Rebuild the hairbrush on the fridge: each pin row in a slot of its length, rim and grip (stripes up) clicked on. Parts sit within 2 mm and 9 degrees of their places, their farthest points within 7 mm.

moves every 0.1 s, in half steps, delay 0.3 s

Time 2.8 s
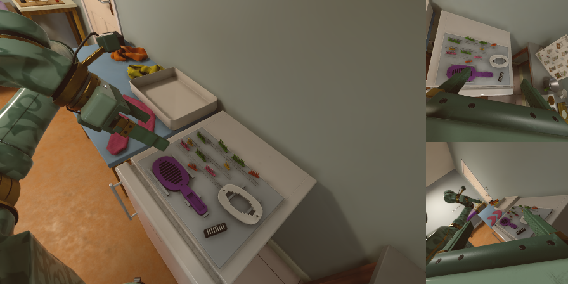C547 R537568235474505597590538522110e529620134 L478571321567572519550476417110e420566360

L516520511499500506500
L524544528499500514500
L536578551500502523500
L542604568503502531500
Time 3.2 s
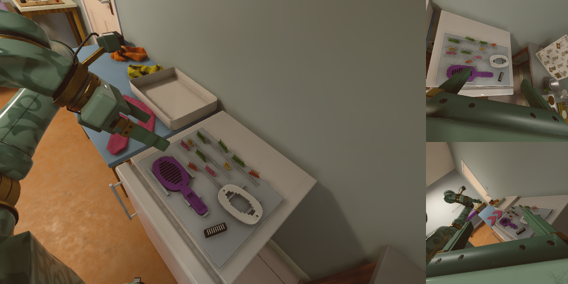C547 R537568235474505597590538522110e530620134 L478572321566572519550476417110e420566360

L543616574505500535500
L542614573505500535500
L533590557502500527500
L521560539502500518500
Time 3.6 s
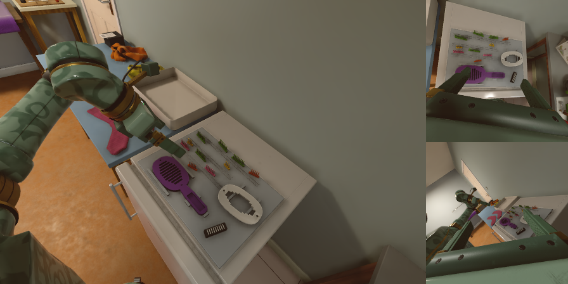C547 R537568235474505597590538522110e530620134 L484590332551583521553489416110e418574361

L514530519
hold
L508504502500500500500
L507502500
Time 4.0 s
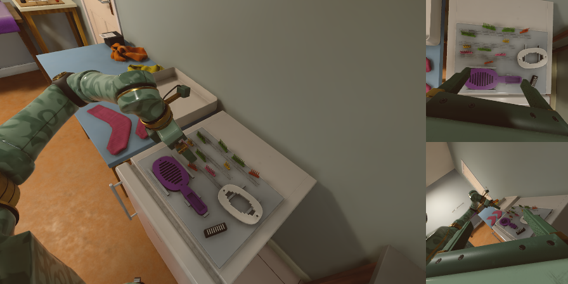C547 R537568235474505597590538522110e530620134 L489607343536591523553500415110e420580361

L507504503498500501460
L507514512498496501460
L506528529500492500460
L504552561500488500460
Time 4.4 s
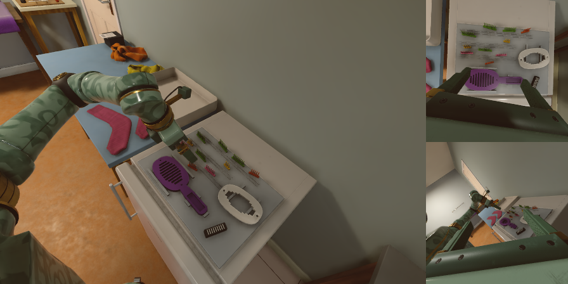C547 R537568235474505597590538522110e530620134 L489607343536591523553501415110e420580361

L502576588499482498500
L500590603499478498500
L498590604500476500500
L499588602500476500500
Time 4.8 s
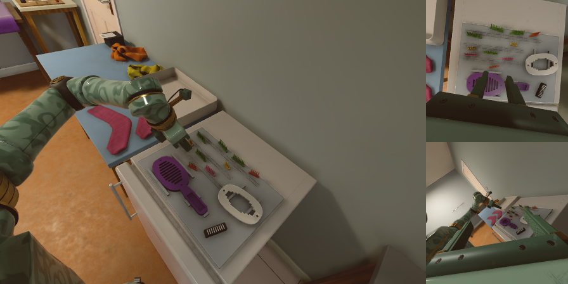C547 R537568235474505597590538522110e530620134 L489615352534590526559501420037e417583361

L498586597500478500500
L498566574502484499500
L499540545502490499500
L504518518
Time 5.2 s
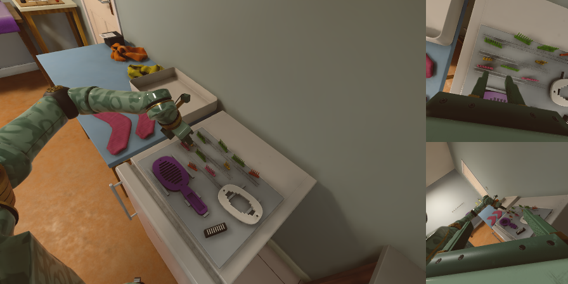C547 R537568235474505597590538522110e529620134 L488633374529591530572500431037e409591360

hold
L507506500
hold
hold
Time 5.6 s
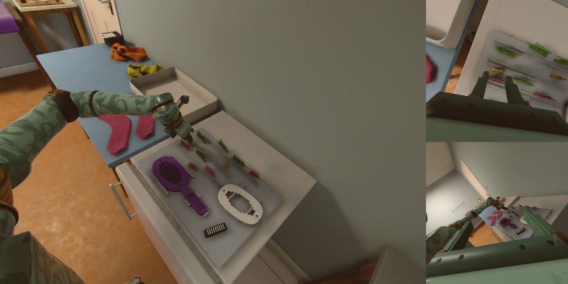C547 R537568235474505597590538522110e530620134 L487640382528590533576500435037e408594360

hold
L506506499
L511508498
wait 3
L508516502
